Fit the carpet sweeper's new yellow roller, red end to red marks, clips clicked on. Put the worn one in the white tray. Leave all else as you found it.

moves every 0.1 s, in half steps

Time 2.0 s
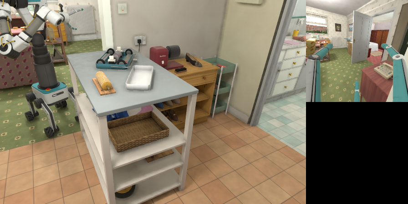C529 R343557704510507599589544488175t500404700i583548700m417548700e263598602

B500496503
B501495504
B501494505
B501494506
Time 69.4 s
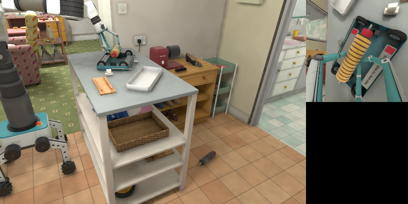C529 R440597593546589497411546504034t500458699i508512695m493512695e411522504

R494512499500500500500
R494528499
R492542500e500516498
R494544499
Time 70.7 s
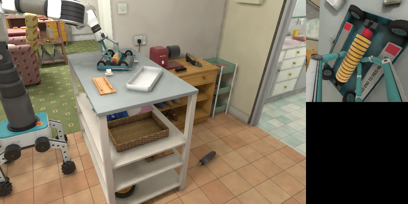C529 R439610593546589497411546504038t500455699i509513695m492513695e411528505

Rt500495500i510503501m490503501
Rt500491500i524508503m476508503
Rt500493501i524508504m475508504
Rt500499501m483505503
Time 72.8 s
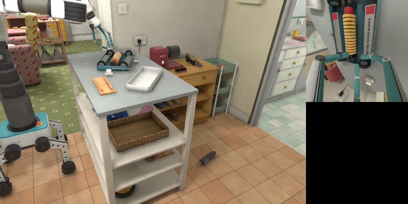C529 R427592614543590511423529557030t500468698i514508696m486508696e411527514

R480494609536560514500t500502501i501500502
R482494609533562517500t500504502m495503503
R481496611529566518500t500511500
R481498611523568519500t500512500
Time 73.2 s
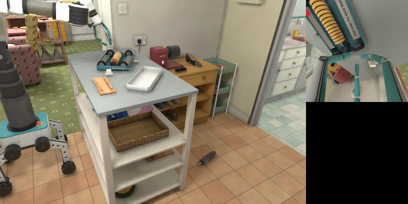C529 R424592632538592513449509585033t500473699i518510699m482511700e408533530

R481502611517568519500t500510497i486492495m514492495
R481510611510570518500t500501500i500501500m500499500e445504636
R485522602506570517500t500500501i504502501m496502501
R487536587504570516500
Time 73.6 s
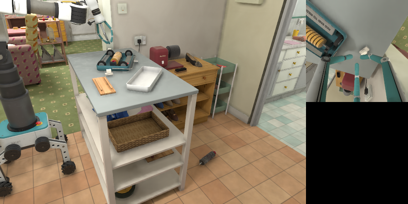C529 R421594650531595504487500599028t500478699i517510699m483510699e399534553

R489538560501558512500
R493526532499536506500
R496510511
hold
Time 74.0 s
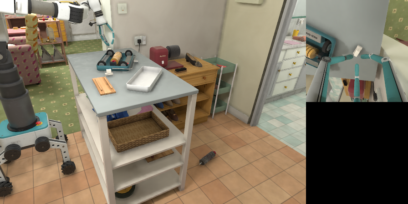C529 R420599656526596497508501600030t500479700i518510699m481510699e391535566

hold
hold
R497516497501500498500
R497532495
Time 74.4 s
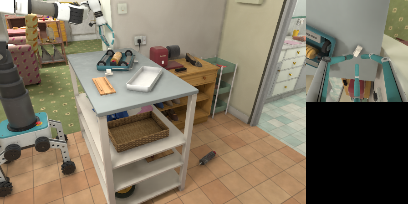C529 R420601656527596498508500600030t500479700i518510699m481510699e391536566

R497542495501498498500
R498538499
R496532501
R496526501
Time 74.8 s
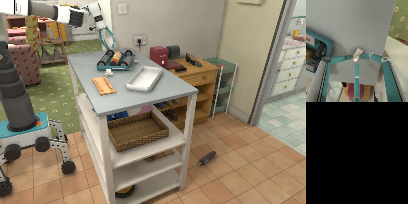C529 R420607655528596499507499600030t500479700i518510699m481510699e391540564

hold
R498506500
hold
Rt500503500i498499500m502499500
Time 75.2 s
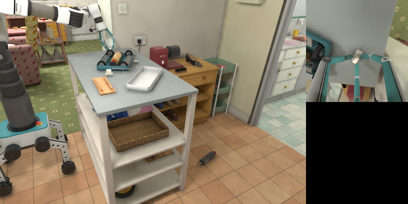C529 R420609655528596499507499600030t500479700i518510699m481510699e390541564

Rt500509500i493497500m507496500
Rt500503500i498499500m502499500
Rt500509497i489494496m511494496
Rt500519492i476486489m525486489
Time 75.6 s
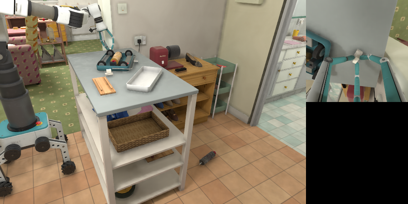C529 R420609655528596499507499600015t500485699i511508698m489508698e390541564

Rt500530486i465479481m536478480
R498492500t500531486i471479483m530478483
R498470499t500532486i474477485m525477485
R501444496t500531487i475476485m525476485
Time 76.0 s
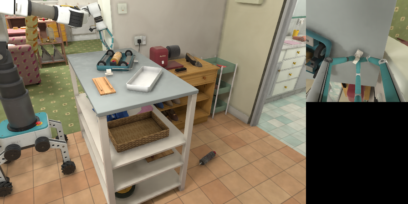C529 R420607655528596499507499600007t500487698i504507696m496507696e391540564

R511420479t500530488i476475485m524475485e524462486
R523414460498498500500t500530487i471478482m530478482e535458465
R541426437e544466442
R551446420500496500500e549478427
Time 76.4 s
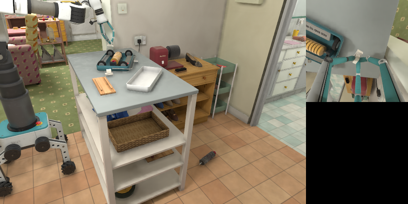C529 R425594648528596499506499600007t500487698i504507696m496507696e396534559

R559468408
R562484403500496500500
R562494403
R559498408498496500500
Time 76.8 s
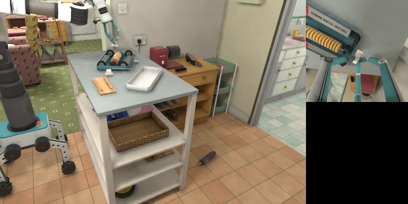C529 R436591631528596500504499600007t500487698i504507696m496507696e404534543

R551506420
R540512435
R523512460
R510506481
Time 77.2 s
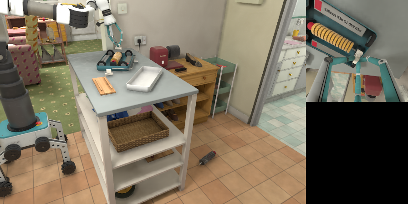C529 R442593621528596500503499600007t500487698i504507696m496507696e407535532

hold
hold
hold
R498506500498498499500
R499514502495498497500
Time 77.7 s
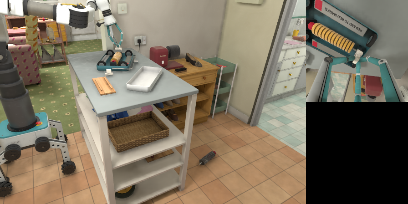C529 R443593621528596499503500600007t500487698i504507696m496507696e407536531

R499520502
R499520502498500499500
R496516499
R495514497
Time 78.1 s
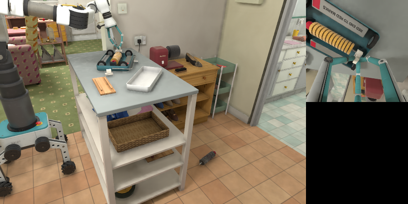C529 R443597621529596498503502600007t500487698i504507696m496507696e406537532

R496510501
R497510507
R497512507
R497518503
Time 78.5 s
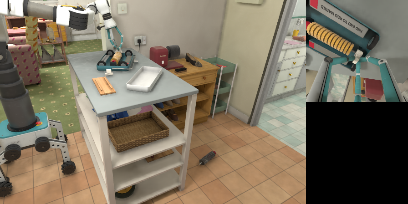C529 R443599621529596498503502600007t500487698i504507696m496507696e406538533

R498520499
R498524499
R498528500
R498532500
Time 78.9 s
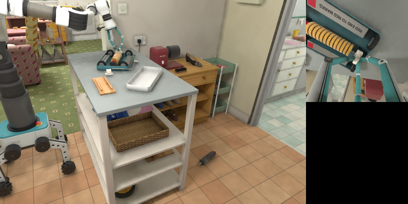C529 R443600621530595498503501600007t500487697i503507696m496507696e406539533

hold
hold
R498518500
R496508501e503496495
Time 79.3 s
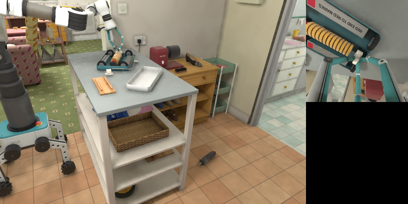C529 R443600621530595498503501600007t500487697i503507695m496507696e406539533

R496498501
R496490501
hold
Rm529478482
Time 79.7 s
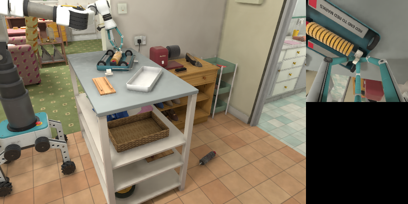C529 R443600621529596497503502600007t500487697i503507696m496507696e406538533

R496492501
hold
hold
R496492501t500516495i485489493m515489493
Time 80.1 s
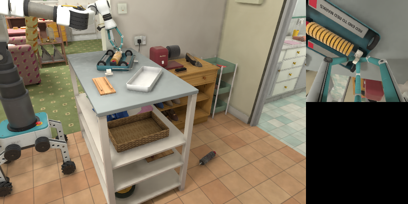C529 R443600621529596498503502600007t500487697i504507696m496507696e407538532

R496490501t500500499i499500500m500500501
Rt500499500i501500500m499500500
Rt500499499i501500499m499500499
Rt500499500i501500499m499500499
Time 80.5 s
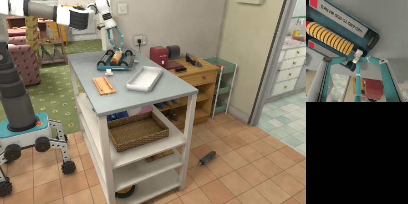C529 R443599621529596498503501600012t500484697i506509696m494509697e407537532

Rt500499500i502501500m498501500
Rt500498500i502501500m498501500
hold
Rt500499500i504501500m496501500
Rt500499501i507501502m493501502
R498500499t500498502i508501503m492501502
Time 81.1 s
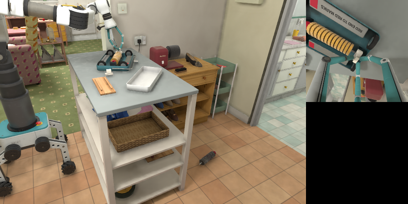C529 R443599621529596498503502600020t500481698i511510697m489510697e407537532

Ri506500502
Rt500499501m497500501
Rt500499500i502500501m498500501
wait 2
R496476501
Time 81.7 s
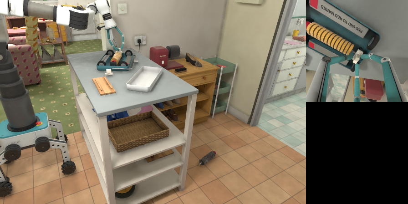C529 R443599621529596498503502600029t500479699i518511700m482511700e407537532

R497452497
R494430473505496495500
R493428442510492489500
R490448406515490484500
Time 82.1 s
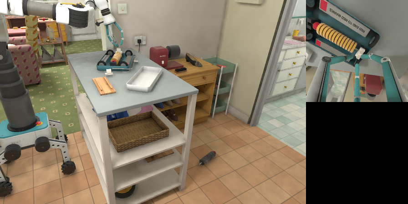C529 R443590617531595501501499600029t500479699i518511700m482511700e408534526

R489474383516488482500
R486500370516486482500e496518322
R485512366514486482500e482514317
R485518366514484482500
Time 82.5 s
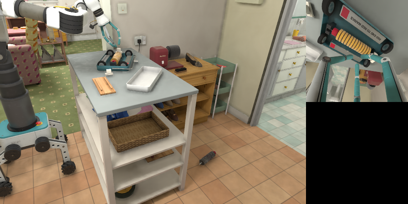C529 R442587597541590513492490599029t500479699i518511700m482511700e409537497

R486520368510482483500
R488520367504480489500
R490520369497478495500
R492518370490480502500
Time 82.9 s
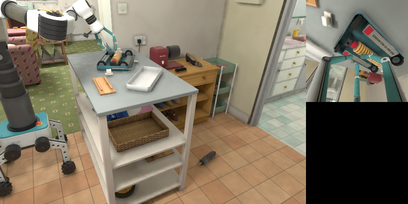C529 R440591574546586521480487597029t500479699i518511700m482511700e400537469

R493518374484482510500
R494518376481486515500
R495520380480488519500
R494526397480490519500
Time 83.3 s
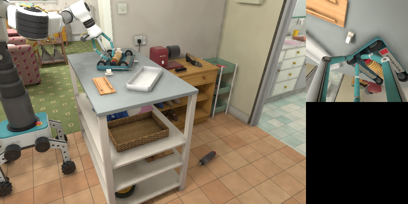C529 R439595552538591517471494596029t500479699i518511700m482511700e391531451

R495530417482490519500
R497524451487494513500
hold
hold
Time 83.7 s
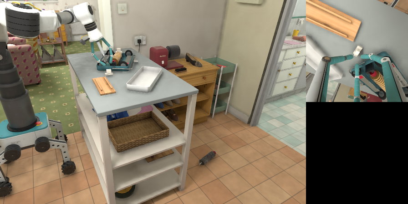C529 R438600541529595511468499595029t500479699i518511700m482511700e387529447

R498498500498500500500
hold
hold
R498514500
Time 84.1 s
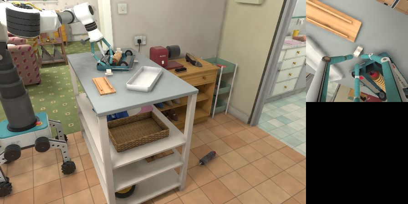C529 R438600541529595510468500595029t500479699i518511700m482511700e388529447

R498530500
R498540499498500500500
R498538500
R498530500e500500500
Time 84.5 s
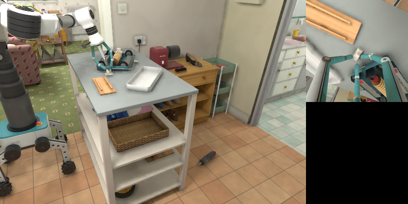C529 R438606541529595510468500595029t500479699i518511700m482511700e388531447

R498524500e497502497
Re497498497
hold
hold
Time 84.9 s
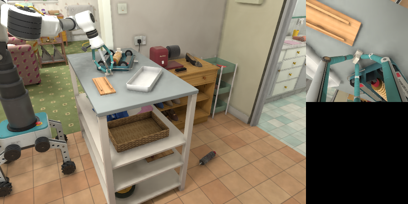C529 R439609541529595509468500595029t500479699i518511700m482511700e388531448

Rt500503500i497498500m503498500
Rt500508500i492495500m508495500
Rt500503500i496497499m504497499
Rt500513495i483490493m517490493
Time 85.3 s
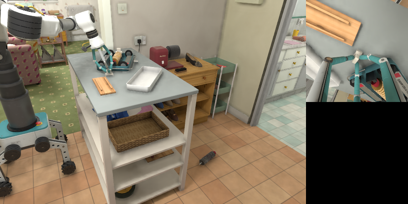C529 R439609541529595509468500595018t500483700i513507699m487507699e388531448

Rt500524490i470483485m529483485
Rt500532486i464478480m536478480
R497494503t500531486i472478483m528478483
R498474509500504500500t500530487i470478481m530478481
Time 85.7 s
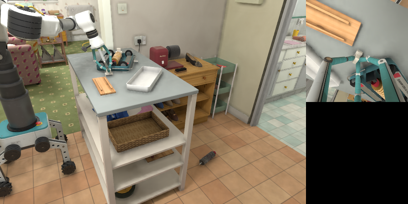C529 R438609541529595509468500595007t500487697i504507697m496507696e388531448

R499454521500510500500
R502442551500520500500
R504442579500528500500
R507448599500534500500
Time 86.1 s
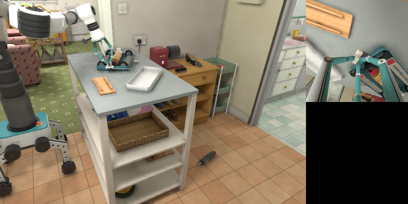C529 R439600549530595506479500598007t500487697i504507696m496507696e393531454

R508454603500536500500
R506460595500536498500
R502466580500534498500
R500478551500524498500
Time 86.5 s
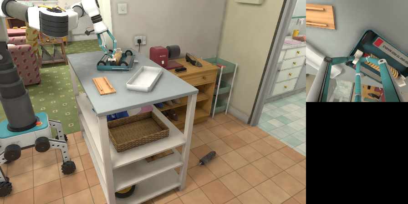C529 R441594564530595500500500600007t500487697i504507696m496507696e403534473

hold
R497494507
hold
hold
hold
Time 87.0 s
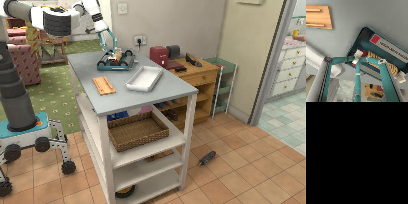C529 R441593566531595499503500600007t500487697i504507696m496507696e404534477

R498498500
R498500500
R498508500
R500516498498500499500e499500496
R500520498
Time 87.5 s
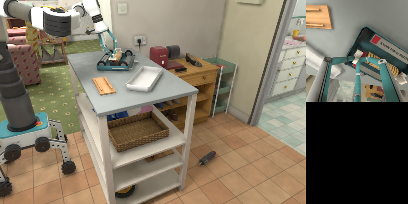C529 R441595566531595498503501600007t500487697i504507696m496507696e404535477

R500520498
R498516499
R497514497
R496512501
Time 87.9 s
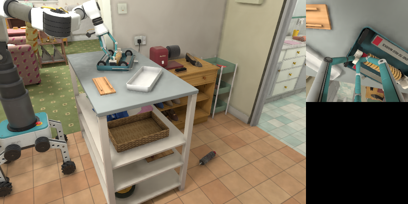C529 R441598565531595498503501600007t500487697i504507696m496507696e404535477

R497510507
R497514507
R497520503
R497526503
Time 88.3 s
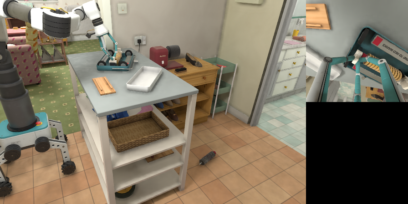C529 R441599565532595498503501600006t500485698i503506696m496506696e404536477

R497532503t500531487m530479482
R497534503i471479483
R498530500
hold
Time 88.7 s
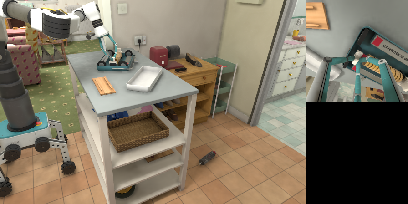C529 R441600566533594498503501600006t500487697i503507695m496507696e404537477

hold
R498518500
R498508500
R498498500
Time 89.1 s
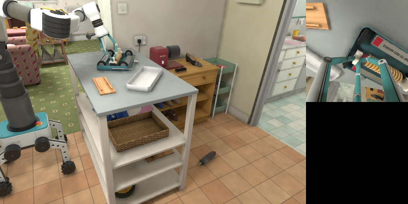C529 R441600566532595498503501600006t500487697i503507696m496507696e404537478

R496490501
Ri471478482
R496492501
hold
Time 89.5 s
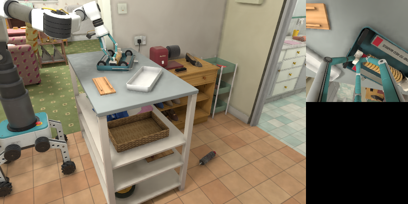C529 R441600566531595498503502600007t500487697i503507696m496507696e404537477

hold
R496492501t500515495i484488492m516488492
R496490501t500501500i499500500m500500501
Rt500499500i501500500m499500500
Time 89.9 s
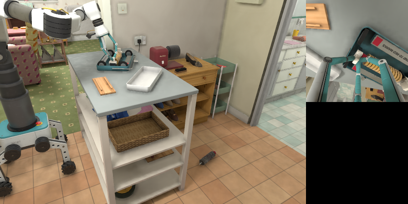C529 R441599566531595498503501600010t500486697i505509697m495508698e404536477

Rt500499499i501500499m499500499
Rt500499499i501500499m499500499
Rt500498500i501501500m498501500
Ri502501500m498501500
hold
R498488500t500494501i509503501m492503501
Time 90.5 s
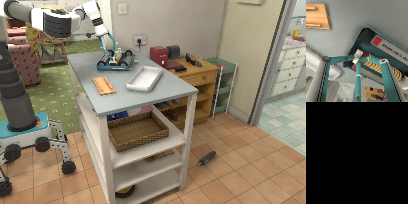C529 R441599566531595498503501600016t500483697i507510697m492510697e404536477

R498472500t500490502i514504502m487504502
R503452495503506497500t500492502i511502502m489503502
R513440485508518492500t500490501i511504501m488504501
R528442471515532486500t500487501i512506501m487505501
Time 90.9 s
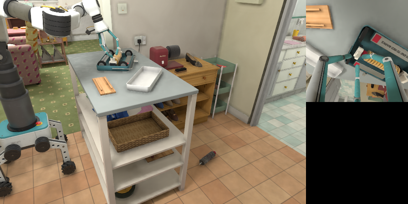C529 R442593565533594498507499600041t500471699i521514699m478514699e404534476

R543456457522544480500t500484500i515508500m485507500
R554470448526552480500i512506500m489506500
R559478443529554477500t500496500i507503500e471498439
R562480440532554478500e469498439
